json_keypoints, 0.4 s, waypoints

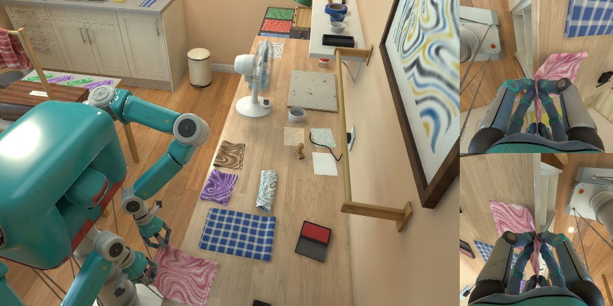R 300 -75 1001, 35 12 -93, -73 65 -19, 7, tips 0 -11 122, 7 0 122, 0 9 122, -10 0 122. L 288 50 1000, 37 -5 -93, 62 76 20, 5, tips 0 10 121, 9 0 121, 0 -9 121, -9 0 122. Base. Camera 692 -466 2011, -21 69 -69, 96 29 -1
{"right": {"points": [258.6, -89.7, 1112.9, 310.1, -83.9, 1003.8, 290.6, -66.6, 998.8], "thumb": [0.0, -10.8, 122.3], "index": [7.3, 0.0, 121.8], "middle": [0.0, 9.1, 121.7], "ring": [-10.2, 0.0, 121.6]}, "left": {"points": [243.6, 55.9, 1111.8, 295.8, 59.4, 1003.1, 280.1, 40.0, 997.9], "thumb": [0.0, 10.3, 121.5], "index": [8.6, 0.0, 121.0], "middle": [0.0, -8.5, 121.5], "ring": [-9.2, 0.0, 122.2]}, "base": [0.0, 0.0, 0.000]}

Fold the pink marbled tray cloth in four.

{"right": {"points": [260.6, -89.4, 1123.6, 303.7, -81.9, 1011.4, 288.8, -68.9, 1008.3], "thumb": [0.0, -7.0, 120.4], "index": [2.9, 0.0, 119.3], "middle": [0.0, 4.3, 119.1], "ring": [-5.2, 0.0, 119.2]}, "left": {"points": [246.1, 56.9, 1122.9, 290.2, 57.5, 1010.8, 277.6, 42.3, 1007.6], "thumb": [0.0, 2.6, 117.3], "index": [-3.7, 0.0, 113.5], "middle": [0.0, 3.7, 114.3], "ring": [5.3, 0.0, 113.9]}, "base": [0.0, 0.0, 0.001]}
